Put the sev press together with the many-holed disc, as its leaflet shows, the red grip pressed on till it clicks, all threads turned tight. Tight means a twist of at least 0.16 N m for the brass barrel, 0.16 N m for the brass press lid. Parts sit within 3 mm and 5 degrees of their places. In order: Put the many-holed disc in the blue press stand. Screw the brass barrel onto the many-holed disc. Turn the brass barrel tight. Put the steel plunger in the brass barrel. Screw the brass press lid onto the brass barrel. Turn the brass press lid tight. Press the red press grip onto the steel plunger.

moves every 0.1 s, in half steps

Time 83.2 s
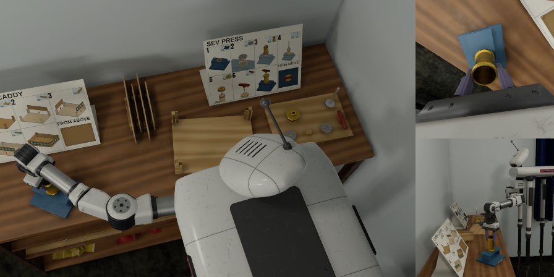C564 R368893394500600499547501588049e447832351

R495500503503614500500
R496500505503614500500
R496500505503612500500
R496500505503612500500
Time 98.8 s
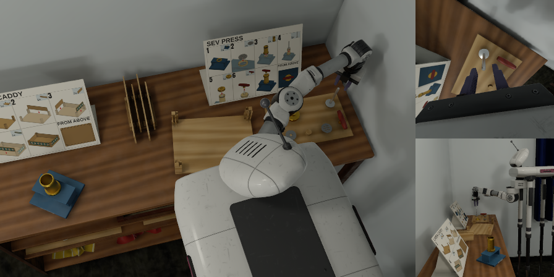C564 R648890506500600500583500444034e577831450

R492546501
R497556500
R500554500
R500540500
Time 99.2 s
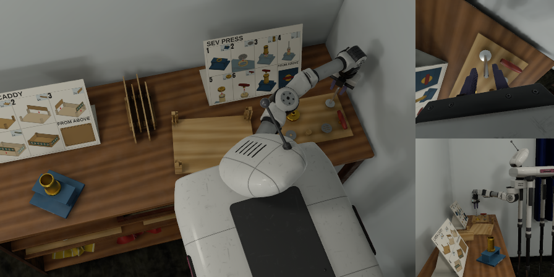C564 R647900507500600500583500444034e576835451

R500526500
R500512500
hold
hold
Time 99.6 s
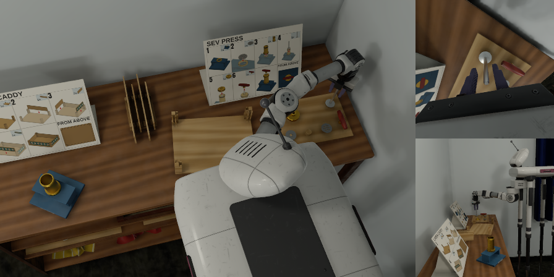C564 R647903507500600500583500444034e576837451

R500500500500500500466
hold
hold
hold
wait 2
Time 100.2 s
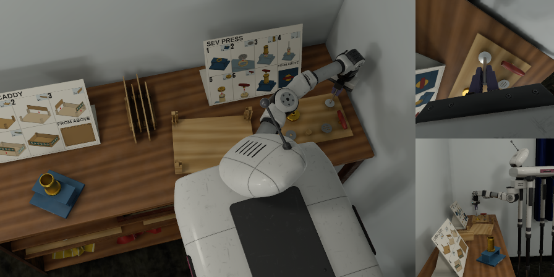C564 R647903506500600500583500444010e576837451

hold
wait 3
R500488500
R493474499
R473458495500496500500
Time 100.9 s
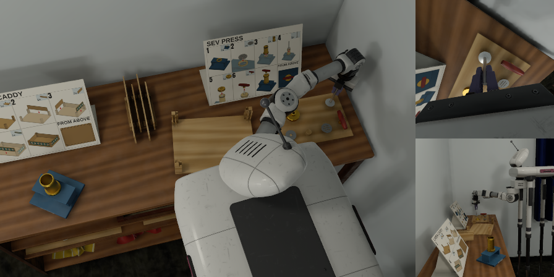C564 R646902506500600500583500444009e575836452

R444448492500492500500
R411446485498488499500
R386450480498486499500
R370456474500486500500
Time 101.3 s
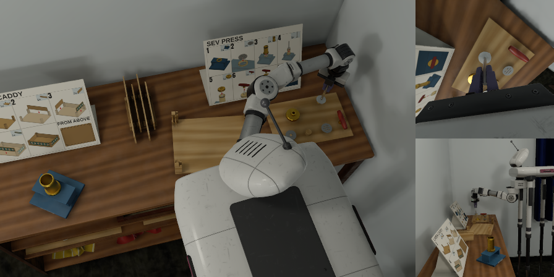C564 R631892504500600500587500450009e553826458

R367462471500484500500
R368466470499484502500
R367468471497484500500
R367470469499484502500
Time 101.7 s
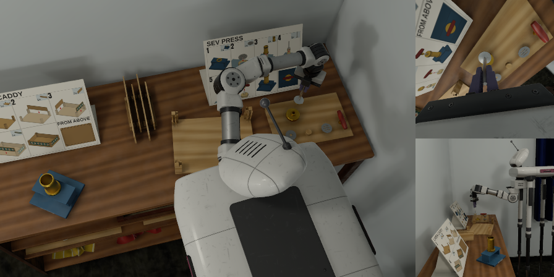C564 R605885498500600500591500459009e525817457

R365472467499484502500
R368474464499484502500e376476455
R369476466498484499500e374498451
R368478464498484499500e379500442
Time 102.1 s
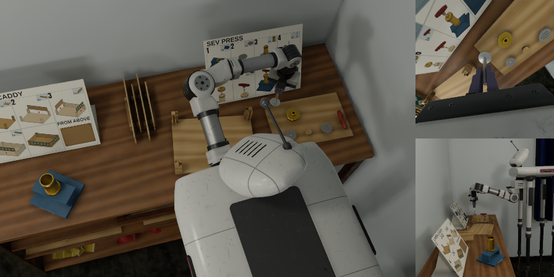C564 R579880491500600500595500470009e499812449

R368478464500484500500e386490430
R368476461499484502500e390506426
R369478460499484502500e396518422
R370480458499482502500e400516413
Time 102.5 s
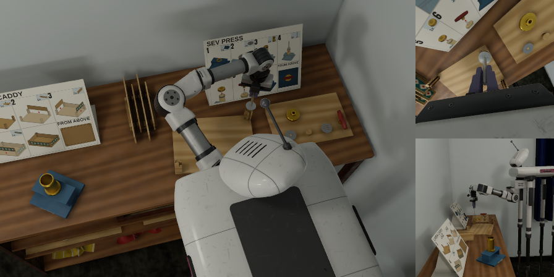C564 R556877484500600500598500479009e477813435

R372480460500482500500e411500401
R371480457500484500500
R371482457500484500500
R373482455500484500500
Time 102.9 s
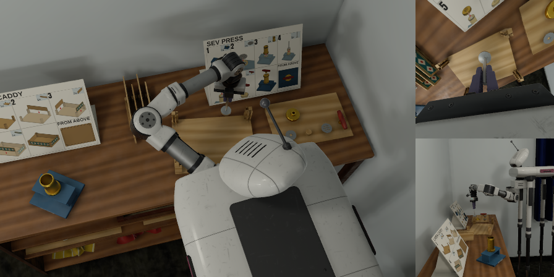C564 R527873475500600501600500492009e460813414

R373482453499484502500
R374482451499484502500
R375484449500484500500
R375484449500484500500
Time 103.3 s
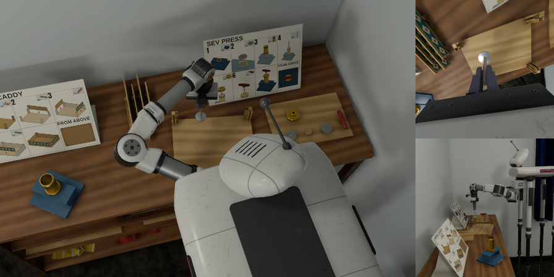C564 R505870466500600500600500502009e451813391

R376484448500484500500
R376484448499484502500
R378486446499484502500
R376486445500484500500e503498406
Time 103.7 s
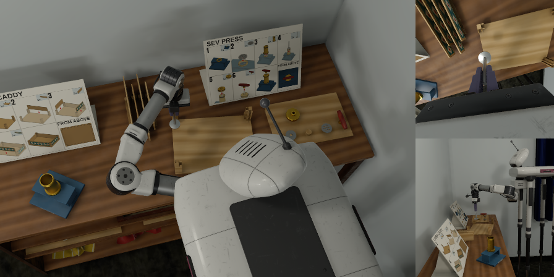C564 R477867454500600500599500514009e448815369

R377486444500484500500
R377486441500482500500
R380486441499484502500
R380486441500484500500
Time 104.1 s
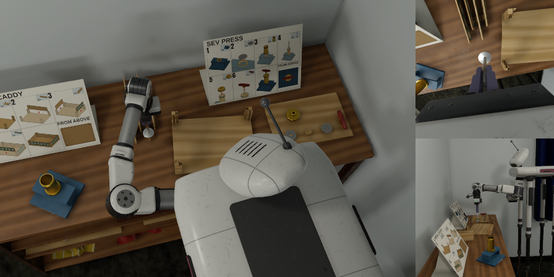C564 R452864442500600500597500526009e449816353

R380488441500484500500
R380488438500482500500
R380488435499484502500
R381488433499484502500
